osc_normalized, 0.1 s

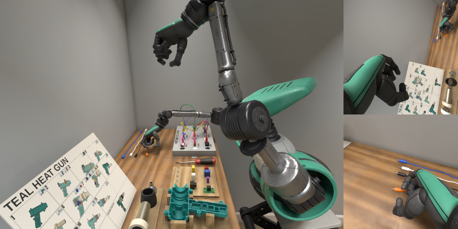R 640 -281 39, -8 49 -87, 99 -2 -11, 12, tips 17 27 106, 18 65 106, 6 44 74, -10 40 66, -21 39 59. L 479 134 508, 34 20 -92, -72 68 -12, 13, tips 17 -27 107, 17 -66 107, 6 -44 75, -10 -40 66, -21 -39 59. Base. Camera 403 765 536, 10 -96 -27, -99 -9 -5

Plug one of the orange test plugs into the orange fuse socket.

[0.005, 0.003, 0.004, -0.012, -0.025, -0.001, 0.74, 0.000, 0.030, -0.003, 0.000, 0.000, 0.000, 0.000, 0.000, 0.000, 0.000, 0.000, 0.000, 0.000, -0.006, 0.003, 0.000, 0.000, 0.000, 0.000, 0.000, 0.000, 0.74, 0.000, 0.000, 0.000, 0.000, 0.000, 0.000, 0.000, 0.000, 0.000, 0.000, 0.000, 0.000, 0.000, 0.000, 0.000, 0.000, 0.000, 0.000]
